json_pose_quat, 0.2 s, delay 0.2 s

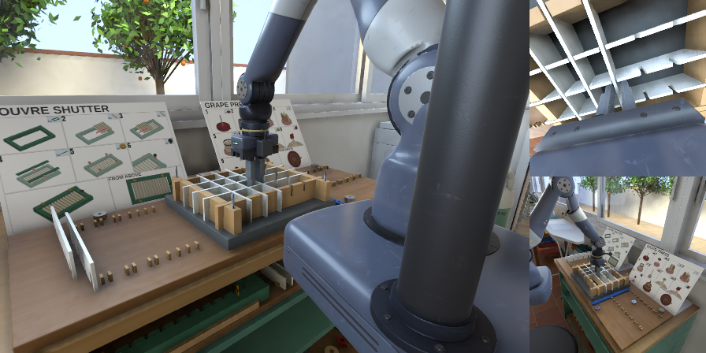R 457 88 87, 0 0 -100, 27 -96 0, 14. Base. Camera -182 360 317, 87 -40 -29, -42 -91 2
{"arm": {"position": [0.457, 0.088, 0.087], "rotation": [0.002, 0.991, 0.136, 0.002], "gripper": 0.014}, "base": [0.000, 0.000, 0.000]}

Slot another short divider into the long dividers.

{"arm": {"position": [0.448, 0.120, 0.125], "rotation": [0.002, 0.991, 0.135, 0.003]}}
